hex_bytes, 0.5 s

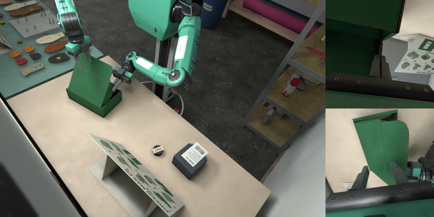R -311 727 868, 14 99 -7, 50 -1 87, 53. L -176 854 827, -47 33 -82, 87 1 -49, 2. Base. Camera 987, 8 76 64, 99 -11 0

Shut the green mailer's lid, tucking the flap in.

7CD7F184C7F78097F2850801806802800800800FFA800800800
